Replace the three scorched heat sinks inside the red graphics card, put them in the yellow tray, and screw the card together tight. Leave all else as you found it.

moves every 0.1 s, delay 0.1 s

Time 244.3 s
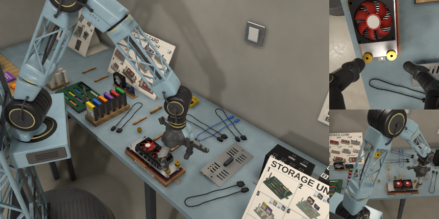C538 R511726455500600500581500559077t500449676i530624658m500550678r470623659e434572476

R499502494500492500500
R499507495500492500500
R499512497500493500500
R499515498
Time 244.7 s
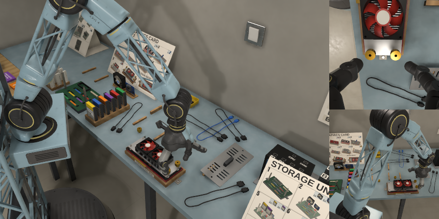C538 R510729453500600500573500568081t500446676i530625657m500551678r470623659e434573474

R500515499
R504510502
R507504504
R506500504
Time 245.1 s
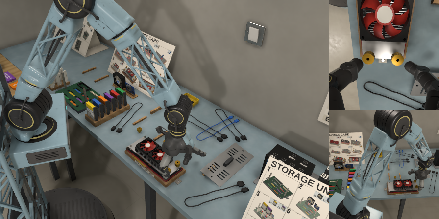C538 R511734453500600500572500570081t500446676i530625657m500551678r470623659e439575473

hold
hold
hold
R500499505
R499499510
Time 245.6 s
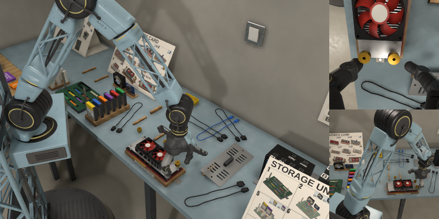C538 R512734455500600500572500569082t500446676i530625657m500551678r470623659e439576474

R495500514
R491500516t500503500
R492500521t500507500
R495500520t500510500
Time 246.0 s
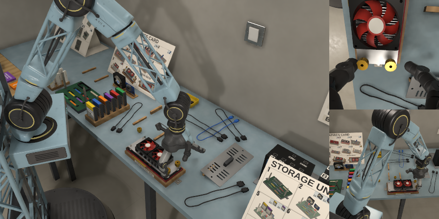C538 R510733459500600500572500570090t500438676i530625657m500551678r470623659e438575475

R486500500t500513500
R475500479t500515500
R481499477t500509500
R498500487t500501500e501501497
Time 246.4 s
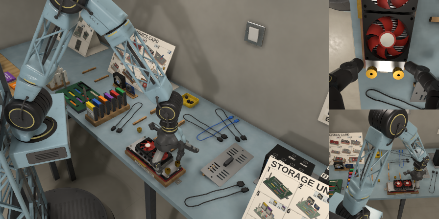C538 R502733456501600500572500570079t500450676i530625657m500552678r470623659e433572474

R510501490t500497500
R511500485t500496500
R506500479m500496500
R503500480m500491500
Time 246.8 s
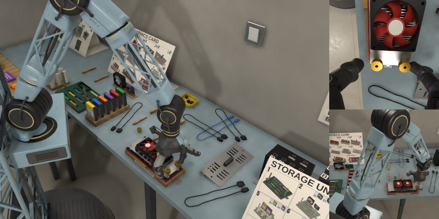C538 R506733451500600500571500570089t500447676i530625657m500560678r470623659e436574472

R515500500m500488500
R527500523m500488500
R520501527m500496500
R502500516m500501500
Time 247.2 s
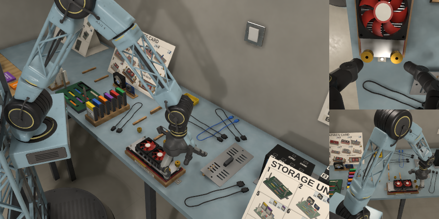C538 R513734455500600500572500570079t500446676i530625657m500549678r470623659e439576473

R490499511m500503500
R488500516t500504500
R492500520
R495500519t500511500
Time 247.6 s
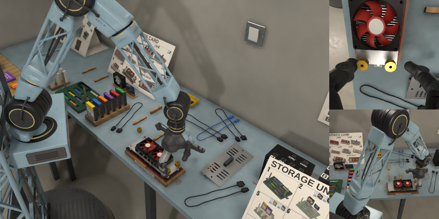C538 R509734460500600500572500570090t500437676i530625657m500551678r470623659e437575477

R486500500t500513500
R475500479t500515500
R482499476t500509500
R498500486t500499500
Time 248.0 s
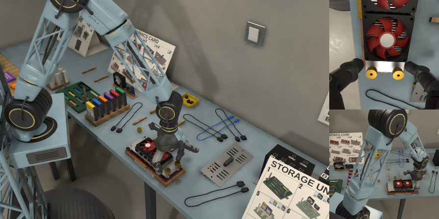C538 R502733457500600500572500570079t500450676i530625657m500551678r470623659e434573476

R510501491
R510500485t500496500
R506499479m500495500
R504500480m500491500
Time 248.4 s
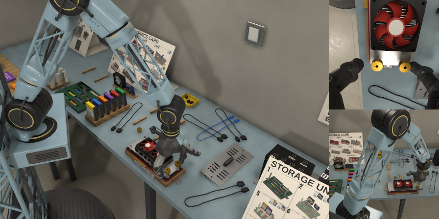C538 R506733451500600500571500570090t500447676i530625657m500560678r470623659e436574472

R515500501m500487500
R527500524t500499500m500488500
R520500527m500497500
R502500515m500502500
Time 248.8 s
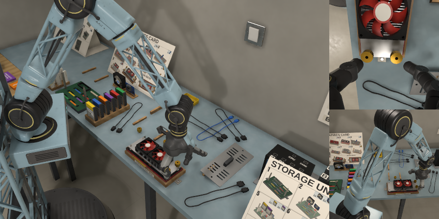C538 R513734455500600500572501570081t500444676i530625657m500548678r470623659e440576474

R490499511m500503500
R488500516t500504500
R492500521
R495500519t500511500
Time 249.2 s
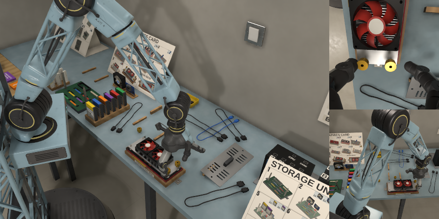C538 R509733460500600500572500570090t500437675i530625657m500551678r470623659e437575476

R486500500t500514500
R475500479t500515500
R482499476t500508500
R498500486t500499500
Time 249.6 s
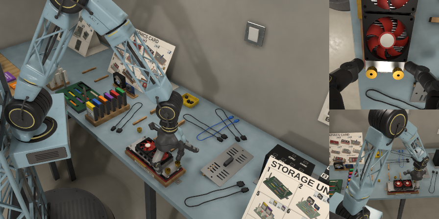C538 R502733456500600500572500570079t500451676i530625657m500553678r470623659e433572474

R510501491t500496500
R511500486
R506500479m500495500
R503500479m500491500
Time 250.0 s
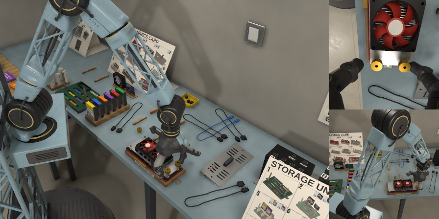C538 R506734452500600500571500570088t500448676i530625657m500559678r470623659e435573473

R511500498m500488500e508504504
R521500519m500488500
R518500521m500496500
Rm500502500
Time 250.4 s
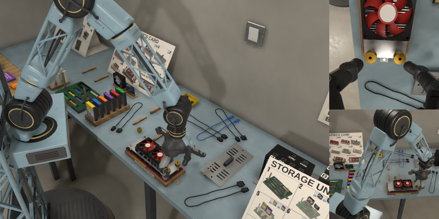C538 R512734454500600500572500570078t500447675i530625657m500548678r470623659e439576474

R500499499
Rm500503500
hold
hold
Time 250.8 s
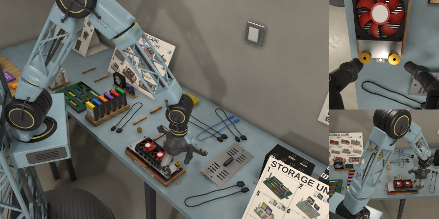C538 R512734454500600500572500569081t500447676i530625657m500551678r470623659e439576474

R500500505
R499500511
R495500514
R491500516
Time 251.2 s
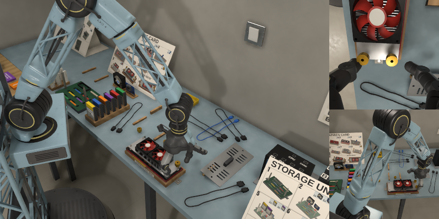C538 R512733456500600500572500570085t500443676i530625657m500551678r470623659e439576475

R493500520
R495500519t500510501
R486500501t500513501
R475500480t500514501
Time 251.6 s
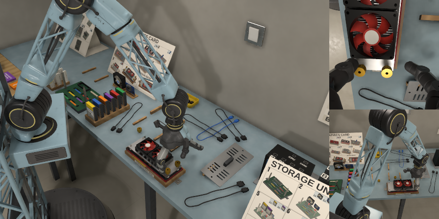C538 R507734461500600499572500570085t500443676i530625657m500551678r470623658e436574478

R482500477t500508500
R499500487t500500499
R510500491t500497500
R510500486m500497500
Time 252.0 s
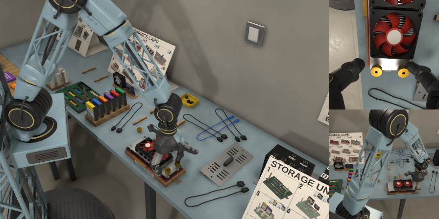C538 R504733455500600500571500570083t500449676i530625657m500555678r470623658e435573474

R506500480
R504500481m500491500
R515500500m500488500
R527500522m500488500
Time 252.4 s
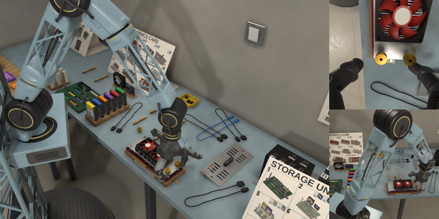C538 R508733449500600500572500569082t500447676i530625657m500552678r470623658e437575472

R519501526m500496500
R501500515m500502500
R490499511
R489500516m500503500
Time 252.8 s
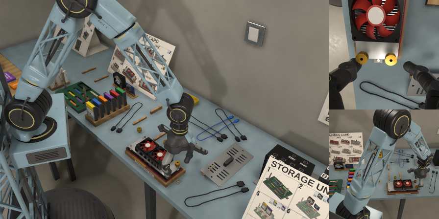C538 R512733456500600500571500570085t500442676i530625657m500550678r470623658e439575475

R492500521t500506499
R494500519t500510500
R486500500t500513500
R476500480t500514500
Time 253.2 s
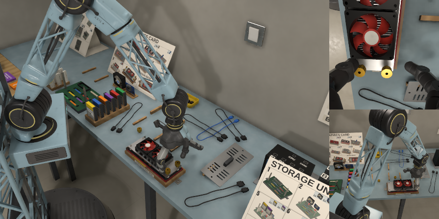C538 R507734462500600499572501570085t500443676i530625657m500551678r470623658e436574477

R482499476t500508500
R498500486t500500501
R510501491t500497500
R511500486m500497500
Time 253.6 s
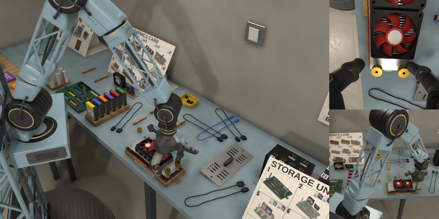C538 R504734455500600500571500570083t500449676i530625657m500555678r470623658e435573474

R506499480t500498500m500495500
R504500481m500491500
R515500501t500499500m500488500
R527500523m500488500
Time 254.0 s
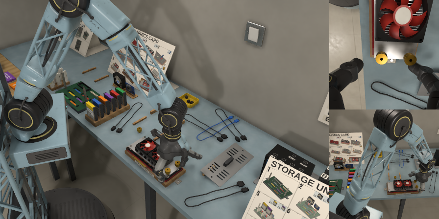C538 R508733449500600500572500569082t500447676i530625657m500552678r470623658e437575471

R519500526m500496500
R501500515m500502500
R490499511
R489500516m500503500
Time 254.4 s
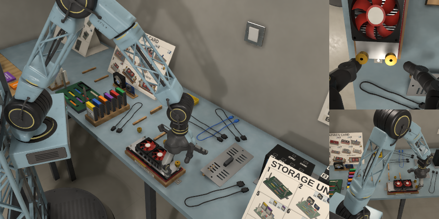C538 R512733456500600500572500570085t500442676i530625657m500550678r470623658e439575475

R492500520t500506500
R495500519t500511500
R486500501t500513500
R475500480t500514500
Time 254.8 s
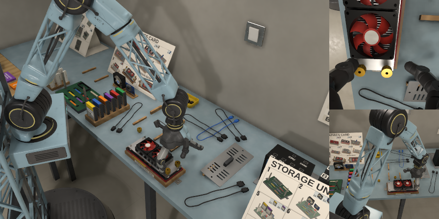C538 R507734462500600499572501569084t500443676i530625657m500551678r470623658e436574477

R482499476
R498500486t500500501
R510501491t500497500e507504500
R511500486t500496500
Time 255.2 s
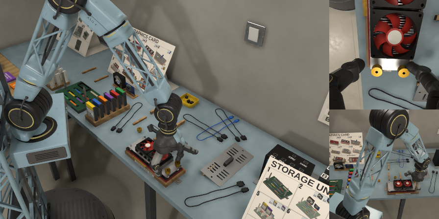C538 R504734455500600500571500570083t500449676i530625657m500556678r470623658e435573474

R507500480m500495500
R503500480m500492500
R511500498m500489500
R520500518m500488500
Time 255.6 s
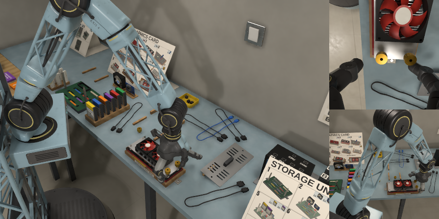C538 R508733449500600500572500569083t500447676i530625657m500553678r470623658e437575472

R518500519m500495500
Rm500501500
Rm500503500
R500500500
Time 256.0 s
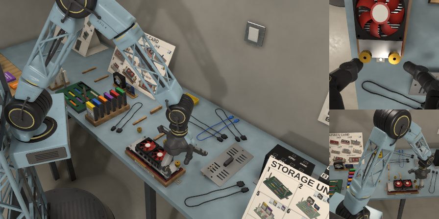C538 R512733454500600500572500569080t500446676i530625657m500550678r470623658e439576474

hold
hold
R500500505
R499500511
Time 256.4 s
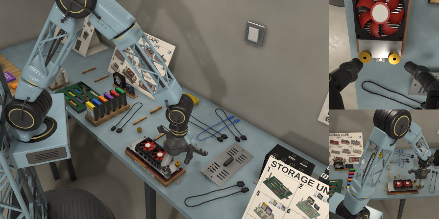C538 R512734455500600500572500569081t500446676i530625657m500551678r470623658e439576474

R495500514
R491500516
R492500520t500506500
R495500519t500510500
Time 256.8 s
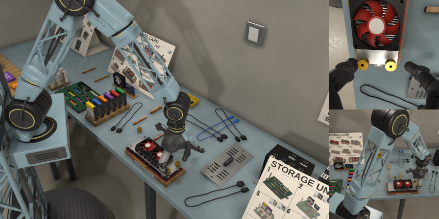C538 R510734459500600500571500570089t500438675i530625657m500551678r470623658e438575476

R486500500t500513500
R475500480t500514500
R482499477
R499500487t500500501
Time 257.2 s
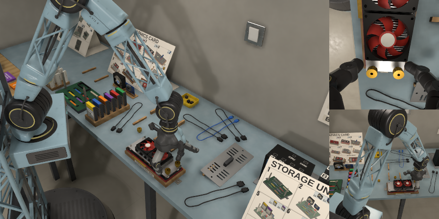C538 R502733456501600500572500570080t500450675i530625657m500553678r470623658e433572475

R510501491t500497500
R510500486
R506499480m500495500
R504500480m500491500
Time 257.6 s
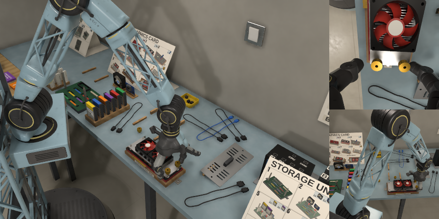C538 R506733451500600500571500570089t500447676i530625657m500560678r470623658e436574472

R515500500t500499500m500488500
R527500522m500488500
R520501526m500496500
R501500515m500502500
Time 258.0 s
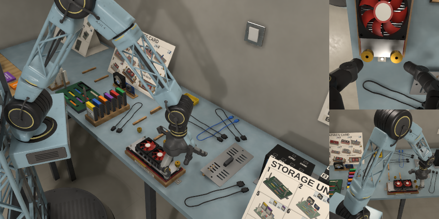C538 R513734455500600500572500570079t500446676i530625657m500548678r470623658e439576473

R489499511
R488500516t500503500
R493500520t500506500
R495500519t500510500
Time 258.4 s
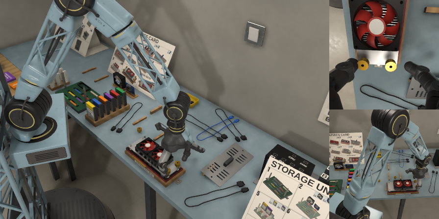C538 R509733459500600500572500570089t500438675i530625657m500550678r470623658e438575476

R486500501t500513500
R475500480t500514500
R482499476t500507500
R499500486t500500501
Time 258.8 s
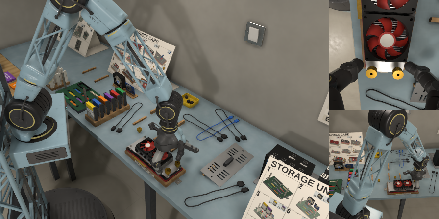C538 R502733456500600500572500570080t500450675i530625657m500553678r470623658e433572474

R510501491t500497500
R511500486t500497500
R506500480
R504500480m500491500
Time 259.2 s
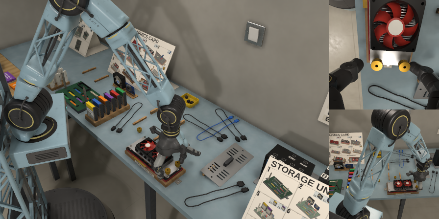C538 R506734451500600500572500570089t500447676i530625657m500560678r470623658e436574472

R515500500m500489500
R527500523m500488500
R519501527m500497500
R501500515m500501500
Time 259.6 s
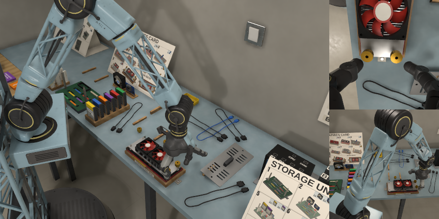C538 R513734455500600500572501570081t500445676i530625657m500548678r470623658e440576474

R490499511m500503500
R489500516e493495510
R492500521t500506500
R494500519t500510501
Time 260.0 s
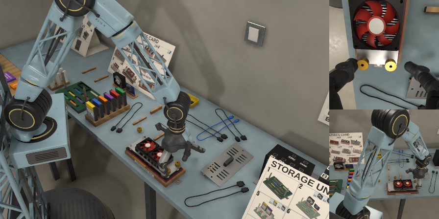C538 R510734459500600500571500570090t500438675i530625657m500551678r470623658e438575476

R486500500t500513501
R476500479t500514500
R482499477t500507500
R498499487t500499500
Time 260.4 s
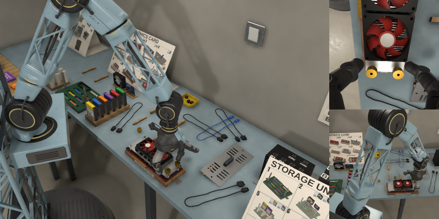C538 R503733457500600500572500569079t500449676i530625657m500551678r470623658e434573476

R510500491
R511500486t500497500
R506500479t500498500m500496501
R503500479m500492501
